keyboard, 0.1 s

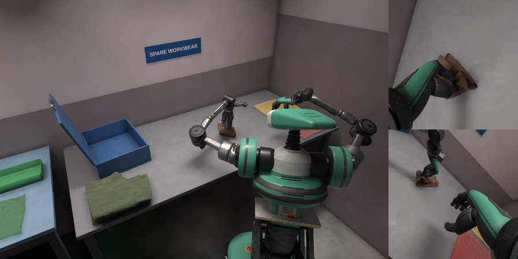R 490 800 1376, -14 98 16, -65 -21 73, 48, tips 15 15 125, 21 79 126, 4 78 126, -13 79 121, -27 81 109. L 198 939 1443, -10 92 -37, -14 -38 -91, 0, tips 15 -37 125, 22 -51 126, 5 -51 125, -12 -47 121, -28 -49 109. Base. Camera 1003, -2 55 84, 100 4 0

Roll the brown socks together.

R> x1 L> a1 f1 w4 k1 q1
